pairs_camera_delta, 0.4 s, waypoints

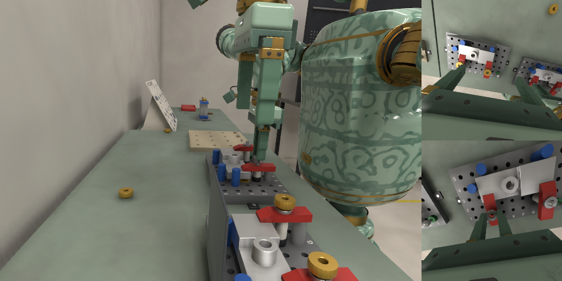R 120 31 651, -6 96 26, -10 -26 96, 24. L 58 -47 367, -5 96 26, -9 -27 96, 110. Base. Camera 269, 6 -97 -25

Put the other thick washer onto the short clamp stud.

R: position x=+0 y=+6 z=+3 grip=-23 | L: position x=+0 y=+0 z=+0 | base forward=+0 left=+0 turn_left=+0.0
